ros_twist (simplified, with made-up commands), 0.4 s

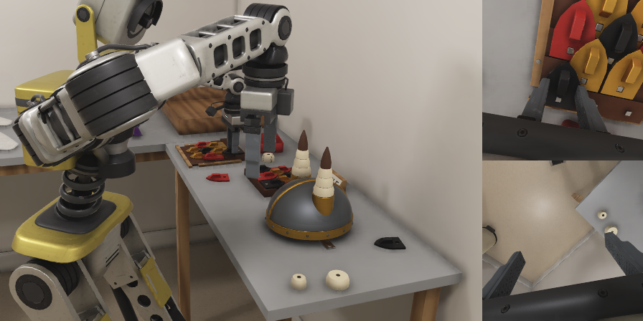R 379 -139 334, 0 0 -100, 0 100 0, 110. L 108 661 39, -1 -1 -100, -56 83 0, 36. Base. Camera 553 -944 651, -23 90 -37, 97 26 2

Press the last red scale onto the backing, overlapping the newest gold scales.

right_twist: {linear: {x: 0.000, y: 0.000, z: 0.000}, angular: {x: 0.00, y: 0.00, z: 0.00}}
right_gripper: {position: 0.110}
left_twist: {linear: {x: 0.000, y: -0.001, z: 0.003}, angular: {x: 0.00, y: 0.00, z: 0.00}}
left_gripper: {position: 0.036}
cmd_vel: {linear: {x: 0.000, y: 0.000}, angular: {z: 0.000}}
